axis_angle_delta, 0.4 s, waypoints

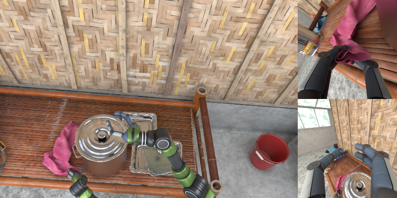R 450 495 773, 59 81 4, 81 -59 0, 35, tips 0 -27 146, 12 26 147, -12 26 146. L 455 791 82, 60 65 -47, 24 -71 -66, 0, tips 0 5 144, 12 -6 147, -12 -8 149. Camera -176 384 1783, 60 -3 -80, 4 -100 7

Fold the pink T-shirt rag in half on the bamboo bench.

right position: 0.0 0.0 0.0; gripper: 3.5; thumb: 0.0 0.0 0.0; index: 0.0 0.1 0.0; middle: 0.0 0.0 0.0
left position: -0.2 -0.7 -0.7; rotation: 0.57 0.49 -0.66 7.9; thumb: 0.0 -2.7 -1.8; index: 0.0 2.4 -1.3; middle: 0.0 2.8 -1.5
